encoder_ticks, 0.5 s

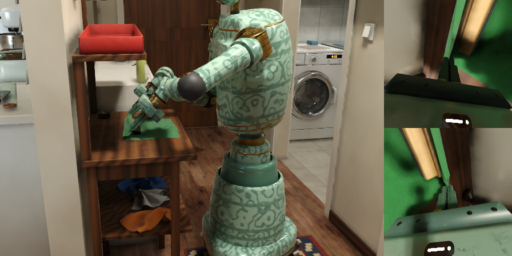R joints 18 -1 -27 117 133 101 83, 521 -99 830, 69 1 -72, 72 -1 69, 2. L joints 79 33 -100 117 49 -97 36, 522 106 829, 69 -1 -72, -72 -1 -69, 2. Torso joints 269. Base. Camera 567 1635 1324, -17 -93 -31, -98 18 0
2251,2036,1740,3376,3562,3192,2994,2,2946,2423,912,3379,2602,945,2453,2,269,0,0,2048

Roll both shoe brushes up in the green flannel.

2229,2041,1735,3383,3563,3150,3016,0,2931,2418,905,3384,2572,921,2480,0,269,0,0,2048
